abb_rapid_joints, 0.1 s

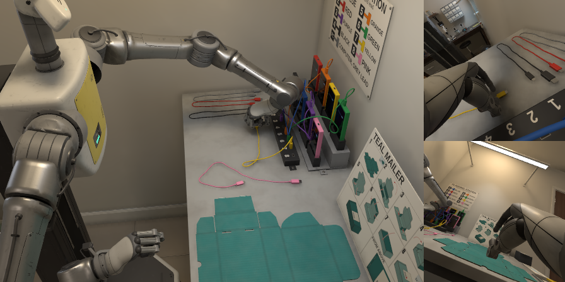R joints -15 68 -69 120 -112 -75 146, 276 -238 100, 84 31 -44, 47 -2 88, 9, tips 17 33 122, 18 68 124, 7 47 81, -11 44 71. L joints 69 36 -85 55 100 -104 -147, 638 337 18, 0 17 -98, 100 -4 0, 7, tips 17 -34 122, 18 -67 124, 6 -47 80, -11 -43 71. Torso joints 805. Base. Camera 399 -912 1025, 3 76 -65, 100 -8 -4
T_ROB_R: MoveAbsJ [-15.1,68.4,-69.4,119.9,-111.6,-75.0,145.6], vmax, fine, tool0;
T_ROB_R: g_MoveTo 8.9;
T_ROB_R: Set_thumb [16.7,32.6,122.0];
T_ROB_R: Set_index [18.0,68.4,123.8];
T_ROB_R: Set_middle [7.2,47.0,80.6];
T_ROB_R: Set_ring [-10.7,43.8,71.5];
T_ROB_L: MoveAbsJ [68.7,36.0,-84.5,55.4,99.8,-104.0,-147.1], vmax, fine, tool0;
T_ROB_L: g_MoveTo 7.1;
T_ROB_L: Set_thumb [16.9,-33.8,122.4];
T_ROB_L: Set_index [18.1,-67.5,124.1];
T_ROB_L: Set_middle [6.3,-46.9,80.0];
T_ROB_L: Set_ring [-10.6,-43.2,71.3];
Set_torso [804.7];
Set_base [0.0,0.0,0.0];

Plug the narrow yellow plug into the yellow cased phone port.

T_ROB_R: Set_thumb [16.9,32.7,122.0];
T_ROB_R: Set_index [17.9,68.3,123.8];
T_ROB_R: Set_middle [7.1,47.1,80.7];
T_ROB_R: Set_ring [-10.8,44.0,71.2];
T_ROB_L: MoveAbsJ [67.7,34.4,-84.3,52.5,99.4,-103.3,-147.4], vmax, fine, tool0;
T_ROB_L: Set_thumb [16.7,-33.9,122.5];
T_ROB_L: Set_index [17.6,-67.5,124.0];
T_ROB_L: Set_middle [6.1,-47.0,80.1];
T_ROB_L: Set_ring [-10.6,-43.2,71.1];
